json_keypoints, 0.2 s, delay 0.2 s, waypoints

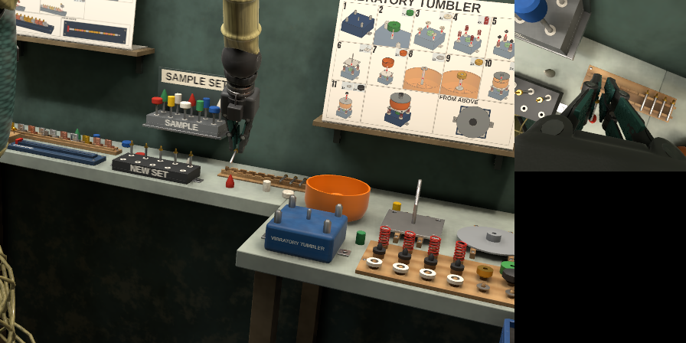R 705 -35 95, 22 34 -92, 75 -66 -7, 9. Camera -31 -1448 520, 47 83 -30, 88 -47 8
{"arm": {"points": [679.3, -76.0, 205.0, 694.6, -25.8, 96.1, 716.0, -44.9, 94.1]}}

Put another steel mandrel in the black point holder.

{"arm": {"points": [588.1, -81.8, 212.6, 619.8, -7.4, 123.4, 635.9, -19.1, 121.6]}}
